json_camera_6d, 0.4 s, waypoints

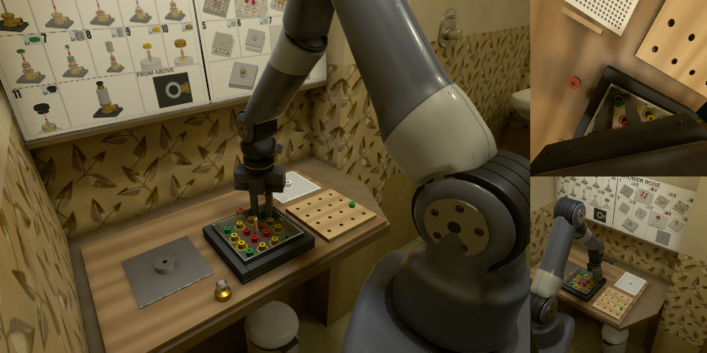R -6 88 780, 5 88 47, 98 5 -20, 21. Base. Camera 492, -5 -88 -47
{"arm": {"position": [-0.006, 0.088, 0.780], "rotation": [0.197, -0.466, 0.863, 0.979, 0.048, -0.198], "gripper": 0.021}, "base": [0.000, 0.000, 0.000]}

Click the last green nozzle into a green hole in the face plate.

{"arm": {"position": [0.013, 0.059, 0.770], "rotation": [0.197, -0.465, 0.863, 0.979, 0.047, -0.198], "gripper": 0.021}, "base": [0.000, 0.000, 0.000]}
